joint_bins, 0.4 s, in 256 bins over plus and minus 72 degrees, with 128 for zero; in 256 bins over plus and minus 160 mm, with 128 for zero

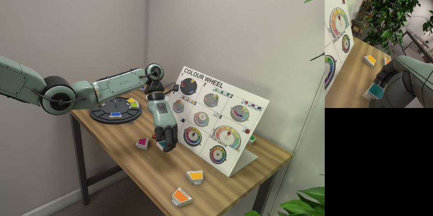R joints 8 47 51 -39 -105 95, 711 -220 66, -2 -3 -100, -36 -93 4, 36, tips 19 26 149, 31 80 150, 8 84 151, -14 52 68. Torso joints 672. Base. Camera 188 -756 615, 60 65 -47, 75 -66 5

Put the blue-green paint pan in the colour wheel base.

123 111 162 130 137 89 48 128 128 128 128 128 128 128 128 128 128 128 128 128 128 128 128
